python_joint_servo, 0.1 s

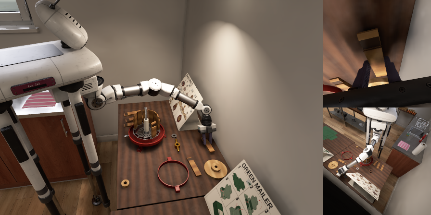R joints 8 91 120 50 43 58 -107, 781 -420 813, -17 -39 -91, 91 -41 0, 32. Torso joints 670. Base. Camera -54 -949 1730, 52 64 -57, 78 -63 2
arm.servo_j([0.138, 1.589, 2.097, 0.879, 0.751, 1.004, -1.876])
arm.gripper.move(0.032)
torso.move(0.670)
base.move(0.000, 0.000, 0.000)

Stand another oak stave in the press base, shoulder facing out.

arm.servo_j([0.120, 1.653, 2.087, 0.935, 0.745, 1.026, -1.914])
arm.gripper.move(0.000)
